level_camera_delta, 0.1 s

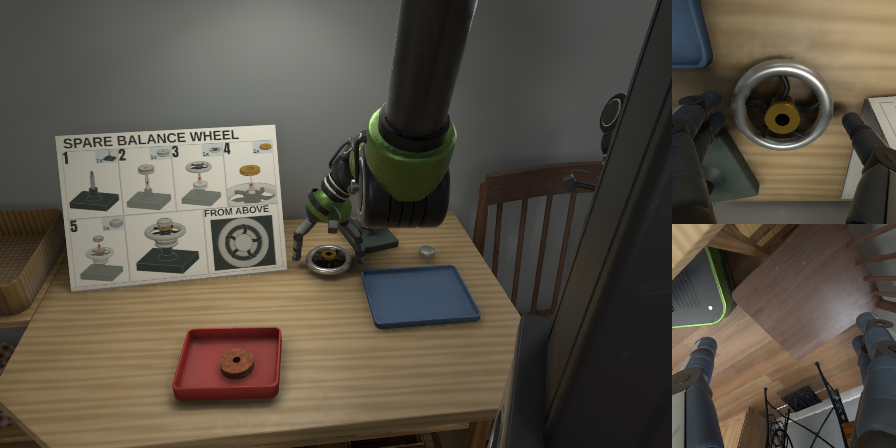R 493 520 770, 0 100 0, 37 0 93, 126, tips 0 -75 146, 12 74 147, -12 74 147. L -6 608 853, 0 100 0, -100 0 -3, 113, tips 0 66 146, 12 -64 147, -12 -65 147. Base. Camera 640, 1 53 85, 100 -2 0

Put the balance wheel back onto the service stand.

R500500500 L501507500500500500478t500489500i500511500m500511500 B500500500
